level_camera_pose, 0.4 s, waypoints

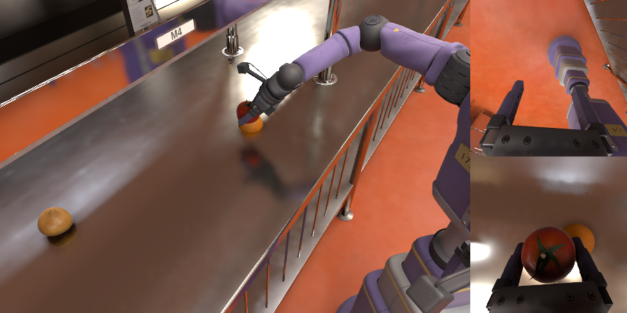R 8 585 794, -60 77 23, 35 0 94, 64. L 245 394 164, 0 100 0, -16 0 99, 68. Camera 665, -3 69 73, 100 4 0
R502646449440577523535500594064 L561598291500600500484500599068

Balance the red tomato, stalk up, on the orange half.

R502646451440577523535500594062
